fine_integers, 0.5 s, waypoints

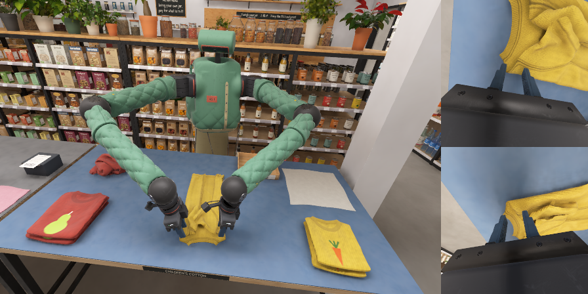R 882 -239 52, -3 27 -96, -99 11 6, 33. L 894 -95 51, -7 -15 -99, -99 11 6, 34. Base. Camera 1421 -215 711, -86 16 -49, 16 99 5
88160,-23916,5215,-19685,22158,3261,3293,89398,-9491,5080,20010,-22172,881,3372,0,0,0

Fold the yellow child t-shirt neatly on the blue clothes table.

88235,-23592,2187,-19699,22126,3236,3293,89745,-9600,2117,19977,-22181,988,3372,9,-2,-1
